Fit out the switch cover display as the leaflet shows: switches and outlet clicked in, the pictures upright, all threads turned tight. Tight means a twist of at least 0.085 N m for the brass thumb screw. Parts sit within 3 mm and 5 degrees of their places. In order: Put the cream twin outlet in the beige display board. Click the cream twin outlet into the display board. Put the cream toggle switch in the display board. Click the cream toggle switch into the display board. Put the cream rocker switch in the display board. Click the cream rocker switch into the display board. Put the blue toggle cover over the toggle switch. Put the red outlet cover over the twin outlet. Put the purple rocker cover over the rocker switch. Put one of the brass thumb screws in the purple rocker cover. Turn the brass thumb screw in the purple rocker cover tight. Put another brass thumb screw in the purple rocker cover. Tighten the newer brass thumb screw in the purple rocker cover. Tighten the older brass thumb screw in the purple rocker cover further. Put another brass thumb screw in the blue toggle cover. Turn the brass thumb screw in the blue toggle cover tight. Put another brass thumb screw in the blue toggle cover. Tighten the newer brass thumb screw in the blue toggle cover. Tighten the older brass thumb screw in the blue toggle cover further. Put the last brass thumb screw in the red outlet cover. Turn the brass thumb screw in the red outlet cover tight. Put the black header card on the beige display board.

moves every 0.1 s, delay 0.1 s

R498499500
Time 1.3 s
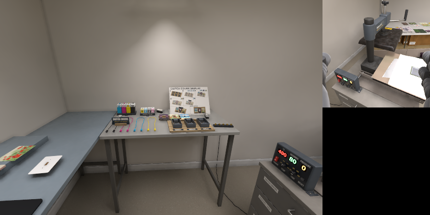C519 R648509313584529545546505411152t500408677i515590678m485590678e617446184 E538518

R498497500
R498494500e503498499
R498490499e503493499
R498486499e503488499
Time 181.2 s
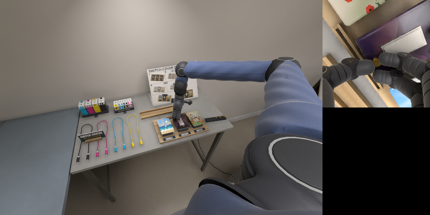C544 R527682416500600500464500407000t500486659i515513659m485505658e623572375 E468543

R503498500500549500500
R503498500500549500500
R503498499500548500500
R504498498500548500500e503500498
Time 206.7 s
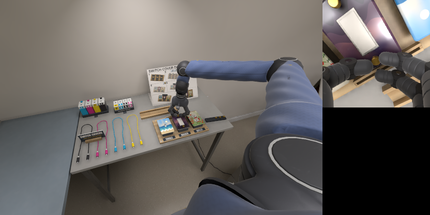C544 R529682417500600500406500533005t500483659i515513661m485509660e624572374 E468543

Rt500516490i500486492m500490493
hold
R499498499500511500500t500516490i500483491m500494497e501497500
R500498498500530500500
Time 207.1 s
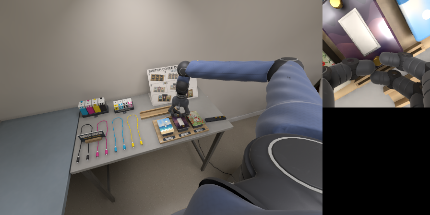C544 R530682417500600500406500534000t500487658i515514660m485501655e624572374 E468543

R501498497500544500500
R501498497500548500500i500482491m500496498
R500498497500549500500
R500498496500549501500e504500497
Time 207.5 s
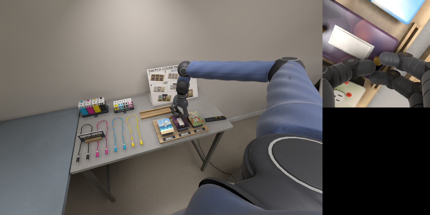C544 R530682416500600500438501578000t500487658i515514661m485500655e625572374 E468543

R500498496500548501500e504500497
R500498497500542500500e503500498
R499498498500524500500
hold
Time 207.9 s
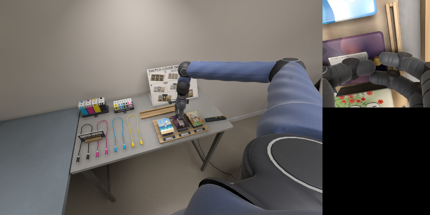C544 R531682415500600499501501600000t500487659i515513661m485500655e626572373 E468543

hold
R500498499501502500500t500515491i500484492
R500498500501500500500t500507496i500492497m500498499
R500498501501482501500t500499500i500499500m500501500
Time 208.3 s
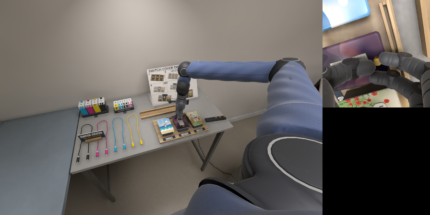C544 R531682415500600499508501600000t500487659i515513661m485500655e626572373 E468543

R500499502501464501500t500498500i500502500m500502500
R499499502501455500500t500497500i500503500m500503500
R499499501501453500500t500496499i500504499m500504500
R498498501500453500500t500495499i500505499m500512502e496498503
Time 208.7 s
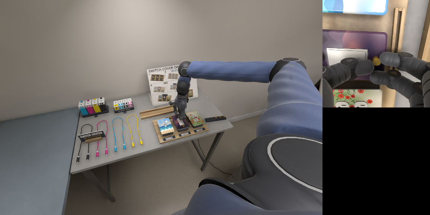C544 R531682416500600500473500596000t500485659i515515661m485501655e626572373 E468543

R497498501500453500500t500495499i500502499m500512503
R496498501501453500500t500499500m500511503
R498499500501464500500t500507500i500494499m500499503
R499498499501482500500m500498503
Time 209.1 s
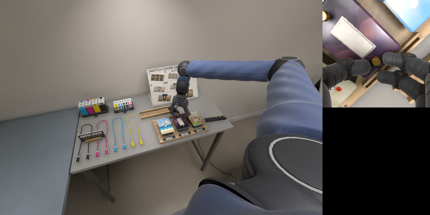C544 R530682417500600500412500548014t500480658i515518660m485513658e625571374 E468543

Ri500495500
Rt500499500i500499500m500495500
Rt500502499i500498499m500498499
Rt500508495i500493496m500493496
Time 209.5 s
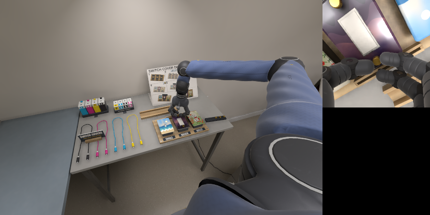C544 R529682417499600500406499533004t500485659i515514660m485510660e625571374 E468543

Rt500514491i500488493m500491493
Rt500516490i500487493m500490493
R500499498500511500500t500516490i500485492m500492496
R500499498500530500500t500516490i500484492e500500500
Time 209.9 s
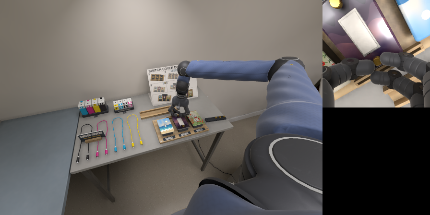C544 R530682417499600500406499533000t500486658i515515660m485502654e625571374 E468543

R501499497499544500500t500516490
R501499497499549500500i500483492
R501499497500550500500m500496498
R501499497500549500500e502502498
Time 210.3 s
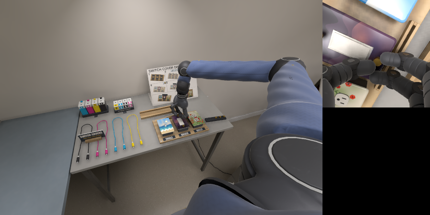C544 R530682416499600500445500584000t500487659i515515661m485500655e626571374 E468543

R501499497500548500500
R501499497500542499500
R502500499499525499500
hold
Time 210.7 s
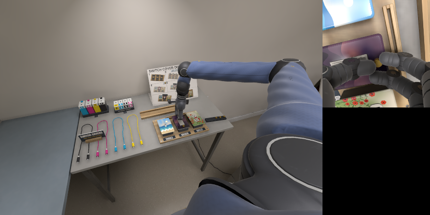C544 R530682415500600500505500600000t500488658i515514661m485500655e626573373 E468543

R503499500500502500500t500516490i500483491m500495498
hold
Rt500511494i500488494m500497499
Rt500503499i500497499m500500499
Rt500499500i500501500m500502500
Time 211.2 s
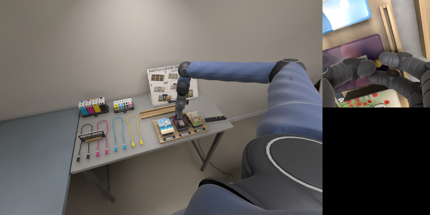C544 R530682415499600500507500600000t500488659i515513661m485500656e627573373 E468543

Rt500497500i500503500m500503500
Rt500496500i500505500m500504500
Rt500495500i500506500m500508501
Rt500494500i500506499m500513503
Rt500494500i500501499m500512503
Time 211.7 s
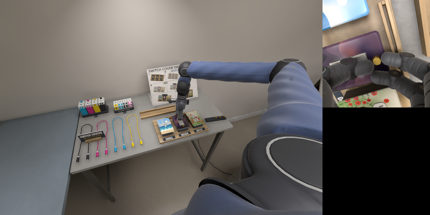C544 R531682415500600500508500600003t500485659i515517661m485503655e626573373 E468543

Rt500495500i500498499m500509503
Rt500499500m500505502
R500495499t500502500e501495500
R500485499t500503500e501487501
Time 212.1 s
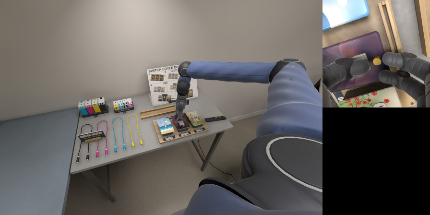C544 R531682415500600500508500600016t500478658i515518660m485516659e626573373 E468543

R500477497501497500500t500502500m500501501e503482500
R501476494502491500500e505483498
R502480490503483499500i500501500e509485495
R503488485505473499500m500501500e511492492
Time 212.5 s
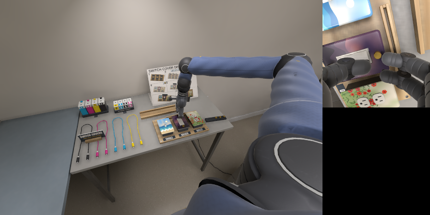C544 R531674414499600501502499600014t500481658i515518660m485517660e628566372 E468543

R503494481506465499500e512498490
R504497479504459498500e512499490
R504498478503456497500e510499491
R505499478501456496500e510498492
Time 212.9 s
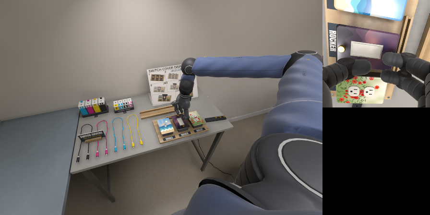C544 R532671407499600508454493588015t500481659i515518660m485518660e633563369 E468543

R504500478499457496500
R503502481497459497500
R503504483495464498500
R503504487495473498500
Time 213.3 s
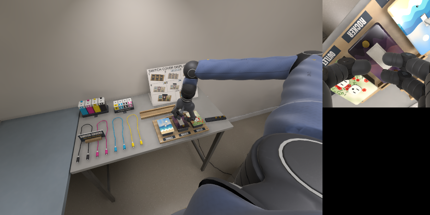C544 R534672399499600507410496543015t500481659i515518660m485518660e636563367 E468543

R502505490497480499500
R501510493498486499500
R501512495498492500500
R500507497499497500500
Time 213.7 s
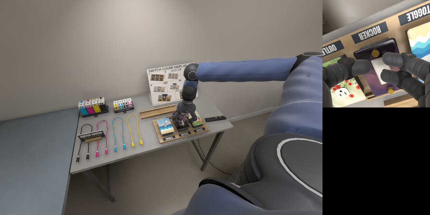C544 R535675394500600501401500511015t500481659i515518660m485518660e635564367 E468543

R500500498500499500500
hold
hold
R500503499
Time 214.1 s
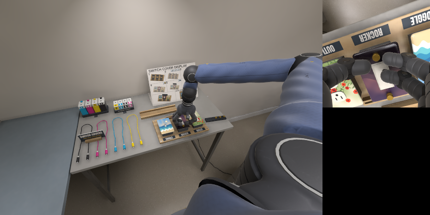C544 R536677394500600500400500508015t500481659i515518660m485518660e635564367 E468543

R500508500
R500510500
R500507499
R499503498
